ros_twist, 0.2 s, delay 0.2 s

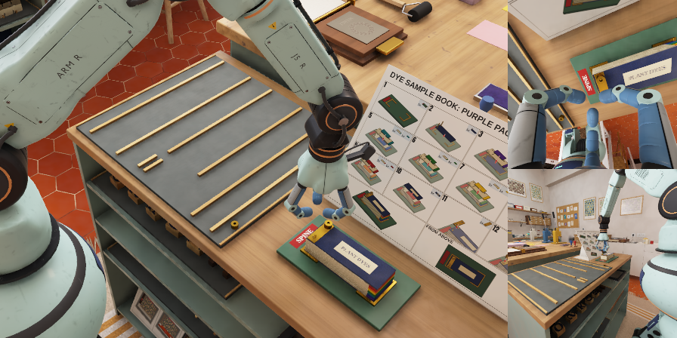R 429 -247 91, 1 0 -100, -76 -65 0, 23, tips 0 -20 133, 17 9 133, -17 10 132. Base. Camera -174 -639 880, 53 48 -70, 70 -72 3

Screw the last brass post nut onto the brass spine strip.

twist: {linear: {x: -0.029, y: 0.037, z: -0.001}, angular: {x: -0.01, y: -0.01, z: 0.70}}
gripper: {position: 0.023}
thumb: {thumb_x: 0.000, thumb_y: 0.000, thumb_z: 0.000}
index: {index_x: 0.000, index_y: 0.000, index_z: 0.000}
middle: {middle_x: 0.000, middle_y: 0.000, middle_z: 0.000}
cmd_vel: {linear: {x: 0.000, y: 0.000}, angular: {z: 0.00}}
